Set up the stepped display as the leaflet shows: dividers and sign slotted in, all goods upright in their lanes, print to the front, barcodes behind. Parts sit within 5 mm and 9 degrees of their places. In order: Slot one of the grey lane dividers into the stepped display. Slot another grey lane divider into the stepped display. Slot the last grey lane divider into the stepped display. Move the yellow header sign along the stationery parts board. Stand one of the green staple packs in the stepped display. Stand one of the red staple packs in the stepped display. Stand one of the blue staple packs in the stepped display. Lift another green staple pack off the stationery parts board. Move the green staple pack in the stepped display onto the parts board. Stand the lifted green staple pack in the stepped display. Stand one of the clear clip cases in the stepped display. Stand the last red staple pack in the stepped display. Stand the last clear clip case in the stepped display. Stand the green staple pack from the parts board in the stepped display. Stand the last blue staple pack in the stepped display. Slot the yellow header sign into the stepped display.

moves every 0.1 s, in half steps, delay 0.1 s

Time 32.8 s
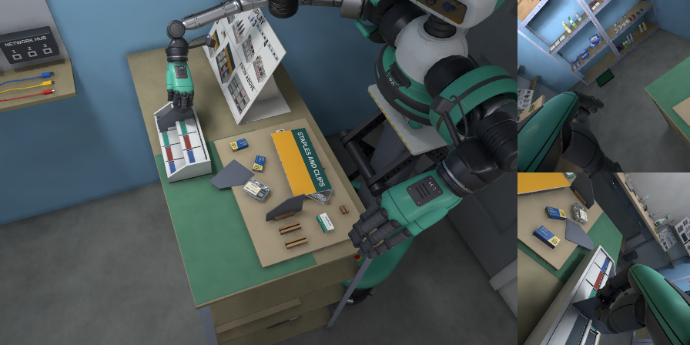C555 R449736476483598487532493406000t515540624i523553625m506552625r490543556l478542551e522678535 L556650335500600500594500534096t515512623i521394624m504394625r487393622l472396602e651644357

R500510500
R500510500
R500512500
R500512500
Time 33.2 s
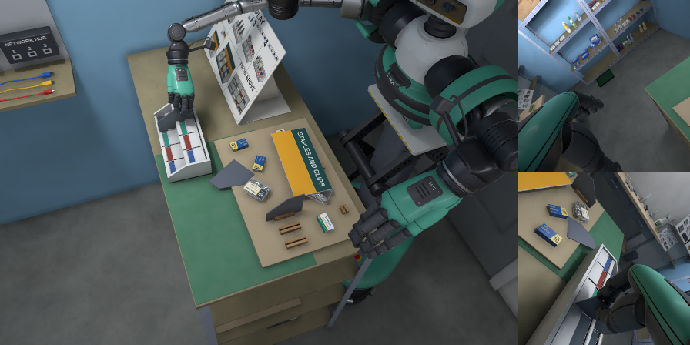C555 R449738476483598487532493406000t515539624i523553625m506552625r490543556l478542551e522679535 L556650335500600500594500534096t515512623i521394624m504394625r487393622l472396602e651644357

R500510500
R500510500
R500510500
R500510500
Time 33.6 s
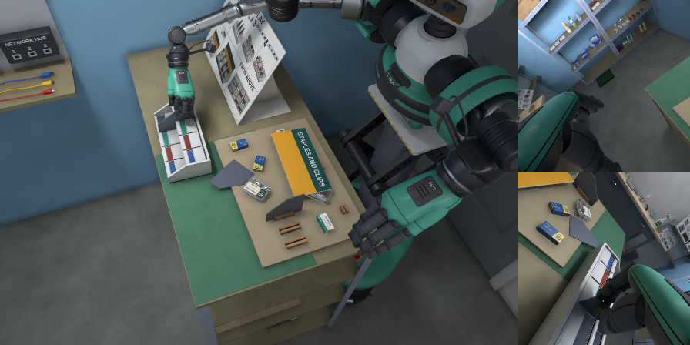C555 R449740476483598487532493406000t515539624i523553625m506552625r490543556l478542551e522681534 L556650335500600500594500534096t515512623i521394624m504394625r487393622l472396602e651644357

R500510500
R500512500
R500510500
hold
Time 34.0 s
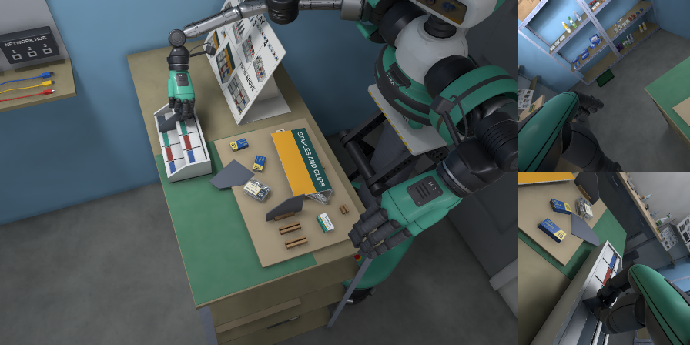C555 R449743476483598487532493406000t515539624i523553625m506552625r490543556l478542551e522682533 L556650335500600500594500534096t515512623i521394624m504394625r487393622l472396602e651644357

hold
hold
Rt501507498i499496499m500496498
Rt501500500i500499500m500499500
Rt500499500i500501500m500501500
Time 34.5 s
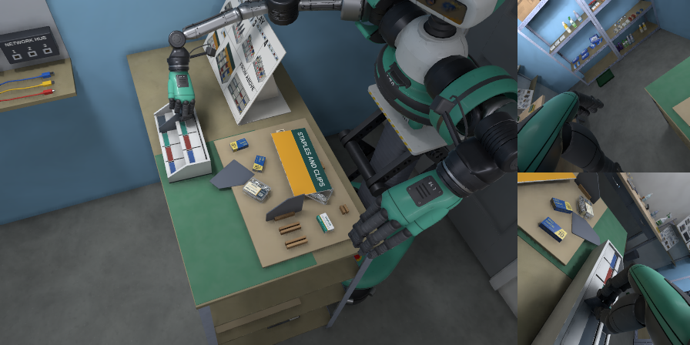C555 R449743476483598487532493406000t515539624i523553626m506552625r490543556l478542551e522683533 L556650335500600500594500534096t515512623i521394624m504394625r487393622l472396602e651644357

Rt500499500i500502500m500502500
Rt500499500i500503500m500502500
Rt500498500i500503500m500503500
Rt500493500i500508500m500508500r500499504l500499503
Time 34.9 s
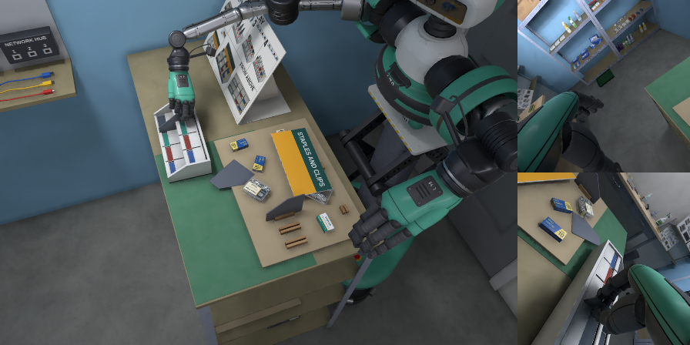C555 R449743476483598487532493406003t515537624i523555626m506555625r490543556l478542551e522683533 L556650335500600500594500534096t515512623i521394624m504394625r487393622l472396602e651644357

Rt500494500m500508500
Rr500497504l501498506
Rr500499505l500499503
Rr500499505l500500503
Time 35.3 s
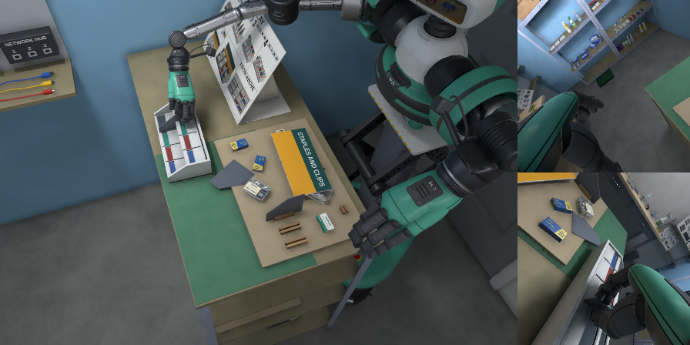C555 R449743476483598487532493406017t515531624i523562626m506563625r490541560l478540554e522683533 L556650335500600500594500534096t515512623i521394624m504394625r487393622l472396602e651644357

Rr500500504l500500502
R500486500
R501464497r500500501
R511448490r500500501l501500501
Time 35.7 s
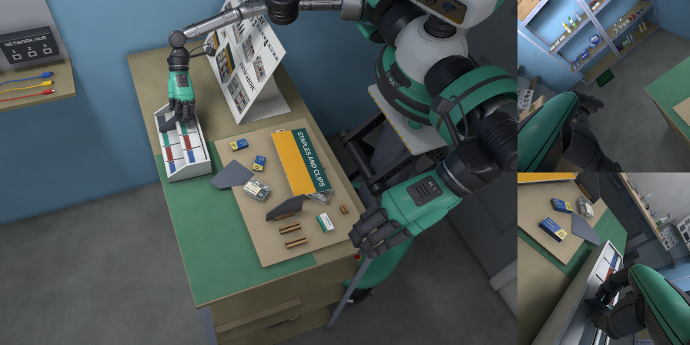C555 R449743476483598487532493406017t515531624i524563626m506563625r490540565l478540558e522682533 L556650335500600500594500534096t515512623i521394624m504394625r487393622l472396602e651644357

R531442474
R552450454
R573468436l500499501
R586486425500498500500
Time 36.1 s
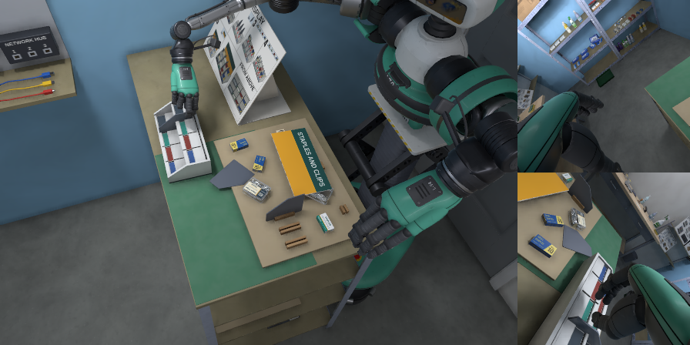C555 R455732470483598487532493406018t515531624i523563626m506563625r490540566l479540559e523676541 L556650335500600500594500534096t515512623i521394624m504394625r487393622l472396602e651644357

R591494421
R590498419498498501500e503482508
R590500419e501476497
R590498419
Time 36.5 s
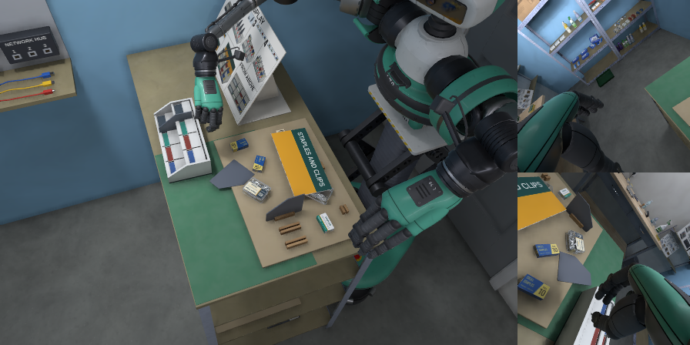C555 R473730454482598487533494406018t515531624i523563626m506563625r490540566l478539560e524673545 L556650335500600500594500534096t515512623i521394624m504394625r487393622l472396602e651644357

R590498419
R591500421499500503500
R590500419499498503500e495472462
R590498419e496462446
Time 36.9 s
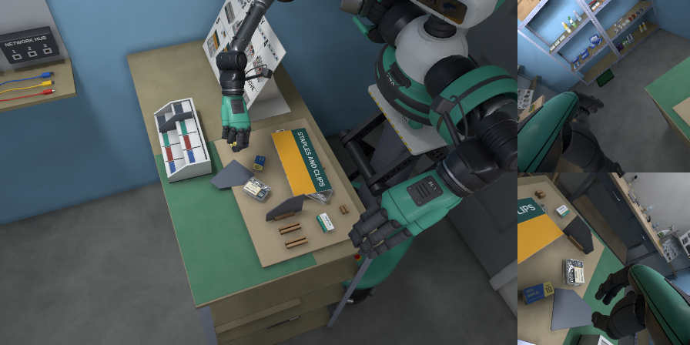C555 R492730437481597487533494406018t515531624i523563626m506563625r490540566l478539560e523668541 L556650335500600500594500534096t515512623i521394624m504394625r487393622l472396602e651644357

R590498419
R590496419
R592504423
R588502424499498503500e513458417
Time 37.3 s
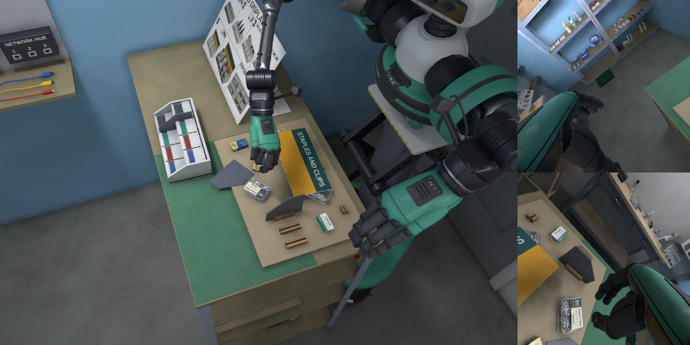C555 R511730420481597487534494406018t515531624i523563626m506563625r490540566l478539560e523661528 L556650335500600500594500534096t515512623i521394624m504394625r487393622l472396602e651644357

R584506426
R571508437
R552504454
R530502477
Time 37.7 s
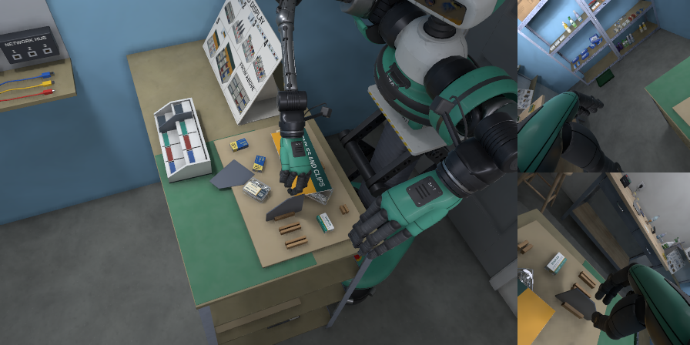C555 R529731404480597487535495406018t515531624i523563626m506563625r490540566l478539560e526653511 L556650335500600500594500534096t515512623i521394624m504394625r487393622l472396602e651645357

R512500492
hold
R498500501500500500500
hold
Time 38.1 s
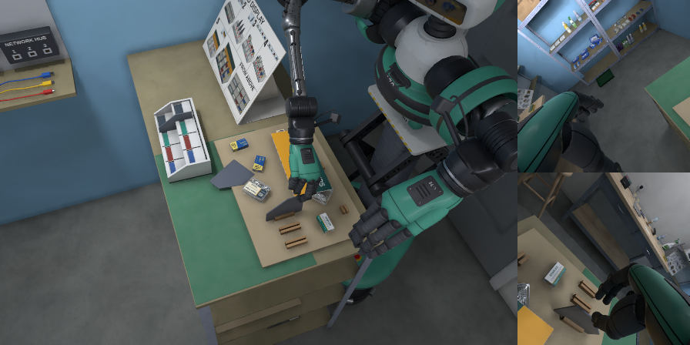C555 R533732401479597487534495406018t515531624i523563626m506563625r490540566l478539560e528652507 L556650335500600500594500534096t515512623i521394624m504394625r487393622l472396602e651645357

R499508503503500501500e495512504
R497524510e491522505
R495538510503502501500e489532504
R496542508503500501500e487538500
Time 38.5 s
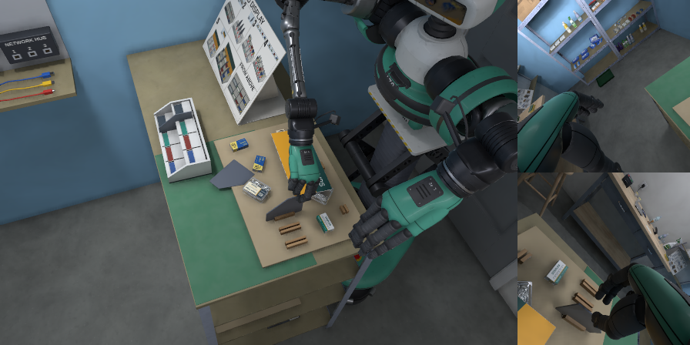C555 R532734402479597488535496406018t515531624i523563626m506563625r490540566l478539560e527654507 L556650335500600500594500534096t515512623i521394624m504394625r487393622l472396602e651645357

R501536502503500501500e491538499
R501532502e492532503
R499516498e496518501
Re498510501
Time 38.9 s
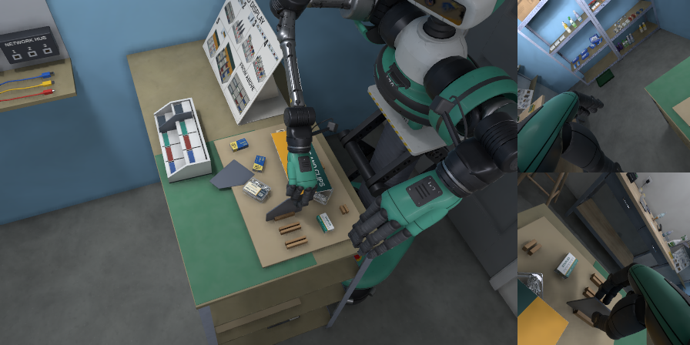C555 R532742403478597490534498406018t515531624i523563626m506563625r490540566l478539560e525662507 L556650335500600500594500534096t515512623i521394624m504394625r487393622l472396602e651645357

R503502501
hold
hold
Rt500504500i500494500m500495500
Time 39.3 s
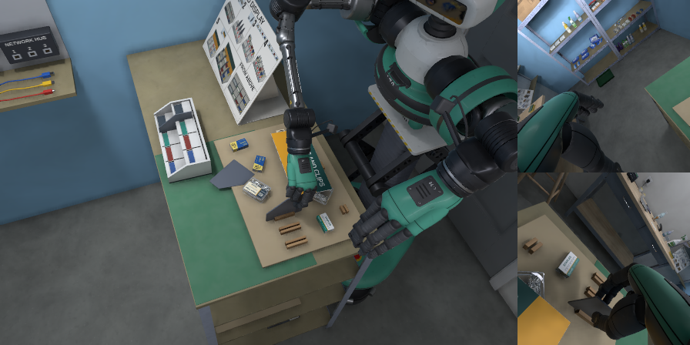C555 R532743403478597490534498406018t515531624i523563626m506563625r490540566l478539560e524663507 L556650335500600500594500534096t515512623i521394624m504394625r487393622l472396602e651645357

hold
Ri500493500m500495500
Rt500504500i500493499m500494499
Ri500493499m500495500
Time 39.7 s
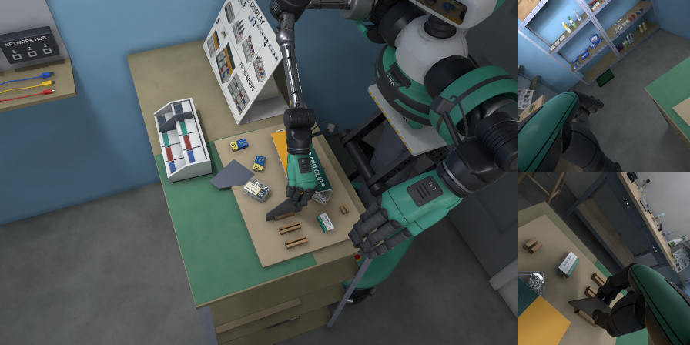C555 R532743403478597490534498406008t515534624i524556626m506558625r490540566l478539560e524663507 L556650335500600500594500534096t515512623i521394624m504394625r487393622l472396602e651645357

Rt499504500m500495500
Rt499502500i500499500m500496500
Rt500506498i499497499m500498499r500500499
R500500500t501512495i498494497m499497497r500500497l501500498
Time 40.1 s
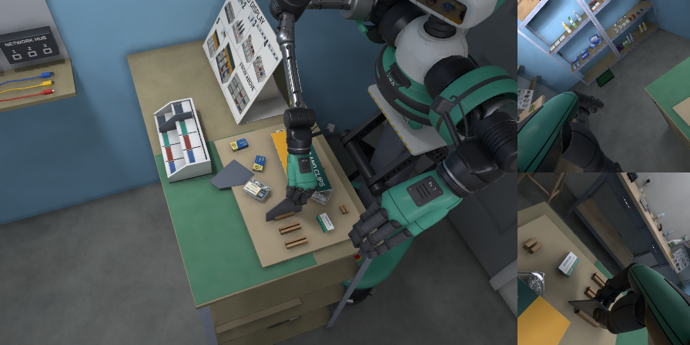C555 R532743403478597490534498406001t515536625i524552626m507552626r490540566l478539560e524663507 L556650335500600500594500534096t515512623i521394624m504394625r487393622l472396602e651645357

Rt502516494i498491496m499494496
Rr500500497l501501497
Rr500500497
Ri497491497r500500497l501500497
Rr500500497l500500498
